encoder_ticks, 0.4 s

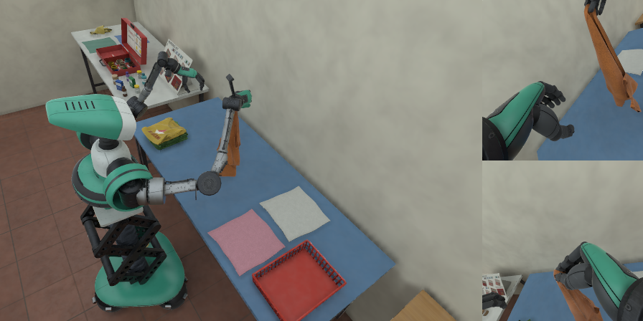R joints 93 29 -46 79 73 -67 75, 620 -36 598, 15 85 -51, 99 -17 1, 0, tips 15 38 125, 22 50 126, 5 48 126, -12 47 121, -27 49 110. L joints 71 37 -14 99 59 -101 6, 541 237 499, 22 -9 -97, -88 40 -24, 52, tips 15 -13 125, 21 -80 125, 4 -80 126, -13 -81 122, -27 -83 109. Torso joints 305. Base. Camera -109 -1048 1395, 44 56 -70, 83 -56 7
3109,2380,1526,2947,2877,1290,2904,0,15,38,125,22,50,126,5,48,126,-12,47,121,-27,49,110,2858,2466,1884,3174,2718,904,2113,52,15,-13,125,21,-80,125,4,-80,126,-13,-81,122,-27,-83,109,305,0,0,2048

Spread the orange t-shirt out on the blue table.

3109,2381,1526,2948,2877,1290,2904,0,21,80,102,18,26,114,5,35,118,-12,47,122,-27,50,109,2858,2466,1885,3175,2718,904,2113,52,15,-12,125,21,-81,125,4,-81,126,-13,-81,122,-27,-83,109,305,0,0,2048
